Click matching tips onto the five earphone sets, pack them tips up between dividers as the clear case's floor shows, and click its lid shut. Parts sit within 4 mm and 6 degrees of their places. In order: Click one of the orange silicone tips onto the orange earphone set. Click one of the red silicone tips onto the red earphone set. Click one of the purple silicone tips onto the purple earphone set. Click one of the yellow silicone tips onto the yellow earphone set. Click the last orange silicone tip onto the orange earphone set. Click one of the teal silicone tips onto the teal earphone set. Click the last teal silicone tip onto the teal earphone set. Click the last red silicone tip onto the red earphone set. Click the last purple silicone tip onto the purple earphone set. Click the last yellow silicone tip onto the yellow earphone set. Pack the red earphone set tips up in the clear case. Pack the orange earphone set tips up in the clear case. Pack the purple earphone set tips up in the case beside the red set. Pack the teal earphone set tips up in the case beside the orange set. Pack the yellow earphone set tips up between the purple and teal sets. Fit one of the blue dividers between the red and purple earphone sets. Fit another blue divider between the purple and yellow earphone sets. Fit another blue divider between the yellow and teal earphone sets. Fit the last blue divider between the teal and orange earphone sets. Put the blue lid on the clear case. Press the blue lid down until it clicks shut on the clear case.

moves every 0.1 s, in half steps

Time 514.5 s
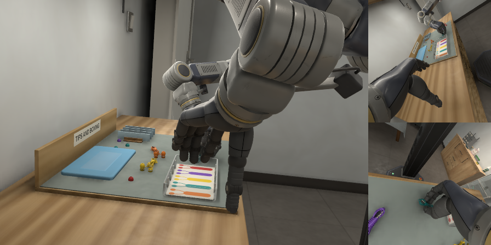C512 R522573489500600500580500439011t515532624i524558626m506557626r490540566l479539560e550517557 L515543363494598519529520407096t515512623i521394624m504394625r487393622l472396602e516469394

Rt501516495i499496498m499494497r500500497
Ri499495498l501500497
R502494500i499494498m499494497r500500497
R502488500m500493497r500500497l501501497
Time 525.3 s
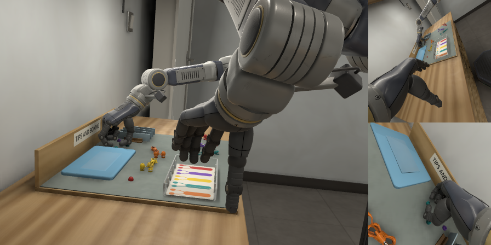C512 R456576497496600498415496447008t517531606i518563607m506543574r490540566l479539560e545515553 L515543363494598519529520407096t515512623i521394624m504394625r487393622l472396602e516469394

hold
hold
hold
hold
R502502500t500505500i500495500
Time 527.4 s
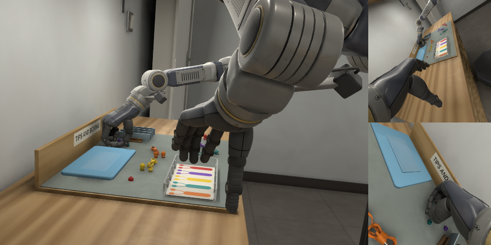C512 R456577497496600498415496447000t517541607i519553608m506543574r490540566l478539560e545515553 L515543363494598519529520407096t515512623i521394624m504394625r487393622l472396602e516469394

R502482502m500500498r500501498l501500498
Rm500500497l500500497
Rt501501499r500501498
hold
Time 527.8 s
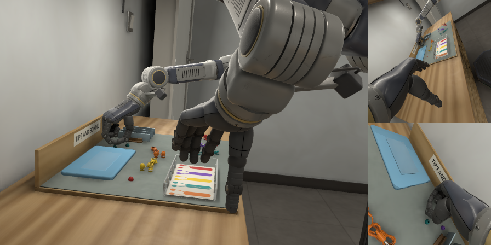C512 R456574497496600498415496447000t518540607i519551608m506543571r490541563l478539557e546514553 L515543363494598519529520407096t515512623i521394624m504394625r487393622l472396602e516469394

Rm500500499
R502496500r500500499
R502480500t500500499i500501499m500500501r500499500
R502464502t500495501i499507500m500500502r500499502l501500502
R505462503t500492501i499511500r500500502
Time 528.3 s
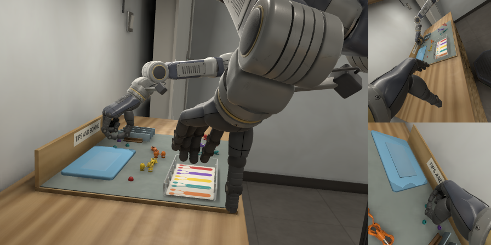C512 R456570497496600498415496448000t518537607i519555608m507543572r490540564l479539558e546513554 L515543363494598519529520407096t515512623i521394624m504394625r487393622l472396602e516469394

R507468505t500492502i499510500m500500502r500500502
R507480503t500495500m500500502r500500502l500500501
Rt500498499
hold
hold
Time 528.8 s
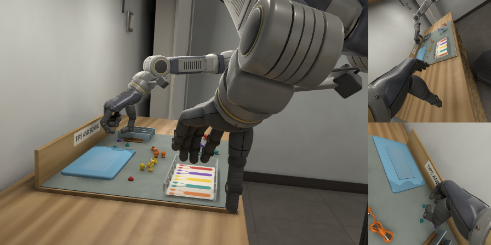C512 R457566498496600498415496448007t517531606i518563608m507543574r490540566l479539559e546511555 L515543363494598519529520407096t515512623i521394624m504394625r487393622l472396602e516469394

hold
R500508502500510500500e498496498
R499520506500520500500e498496498
R498530509500526500500e497502497
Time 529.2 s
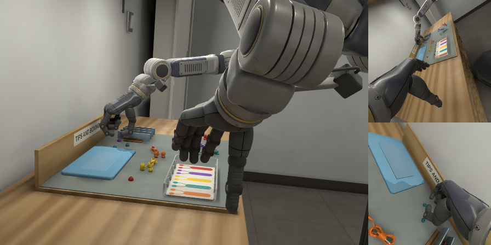C512 R456569498496600498410496456007t517531606i518563608m507543574r490540566l479539559e546510555 L515543363494598519529520407096t515512623i521394624m504394625r487393622l472396602e516469394

R496534511500530500500e496508493
R498528509500524500500e496508493
R499518504500516502500e497506495
R500508502
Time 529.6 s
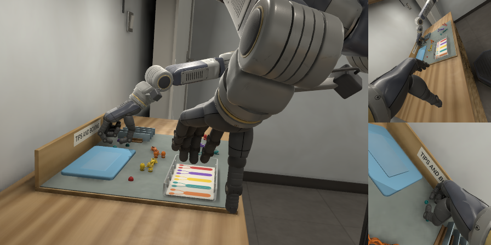C512 R455575500495600499404495471007t517531606i518563608m507543574r490540566l479539559e545511554 L515544363494598519529520407096t515512623i521394624m504394625r487393622l472396602e516469394

R502500500500502500500
hold
hold
R502500502
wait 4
R502498500
hold
hold
R499502496
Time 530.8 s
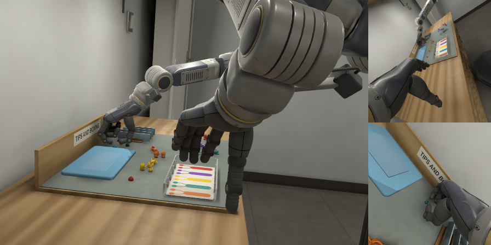C512 R455575500496600499404496471007t517531606i518563608m507543574r490540566l479539559e545512554 L515543363494598519529520407096t515512623i521394624m504394625r487393622l472396602e516469394

R498506492
R501508494
R502508498
R502506500
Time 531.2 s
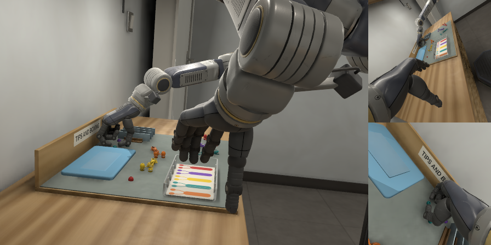C512 R455577499496600499404496471007t517531606i518563608m507543574r490540566l479539559e545513553 L515544363494598519529520407096t515512623i521394624m504394625r487393622l472396602e516469394

hold
hold
hold
R502500502t500505500i500495500
R502502502
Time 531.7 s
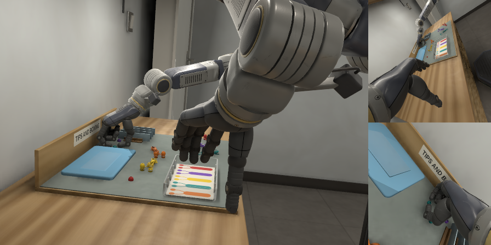C512 R455578499496600499404496471004t517533606i518561608m507543574r490540566l479539559e545513553 L515543363494598519529520407096t515512623i521394624m504394625r487393622l472396602e516469394

Ri500495500
R502500500i501495500
Rt500501500i501495500
Rt500498499i500499499r500500499
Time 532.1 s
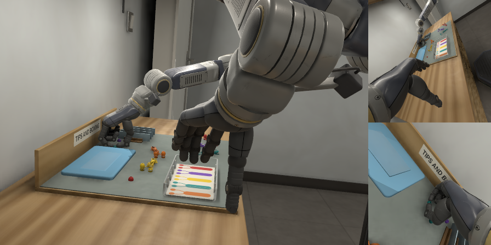C512 R455578499496600499404495471000t517535607i519557609m507543574r490540566l479539559e545513553 L515543363494598519529520407096t515512623i521394624m504394625r487393622l472396602e516469394

Rm500500498r500500498l500500499
Rt500502499i500498499r500500497l500500498
Rt500502500m500500497
hold
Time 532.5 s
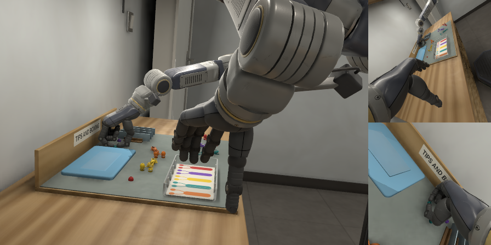C512 R455578499496600499404496471001t517534606i518556608m507544571r491540564l479539557e545513553 L515543363494598519529520407096t515512623i521394624m504394625r487393622l472396602e516469394

Rr499501499l500501499
R502492500
R502484502
R502482502
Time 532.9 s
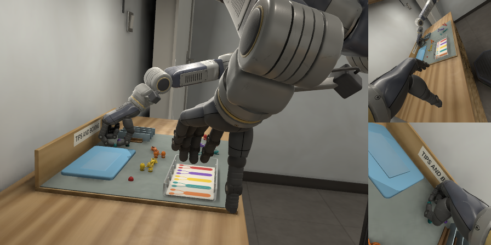C512 R455576499496600499404496471000t517534607i519556608m507544571r490541563l478540557e545513553 L515544363494598519529520407096t515512623i521394624m504394625r487393622l472396602e516469394

R502484500
hold
hold
hold
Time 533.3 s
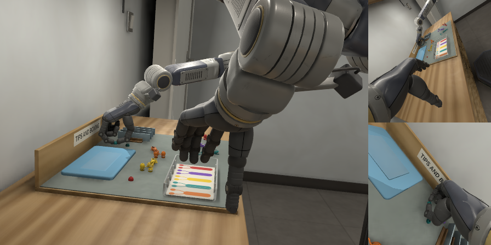C512 R455574499496600499404496471000t517534607i519556608m507544571r490541563l478540557e545512554 L515543363494598519529520407096t515512623i521394624m504394625r487393622l472396602e516469394

R523488503500498500500
R548478504500494500500e525484531
R579472505500490500500e543484546
R606472505500486500500e562486556
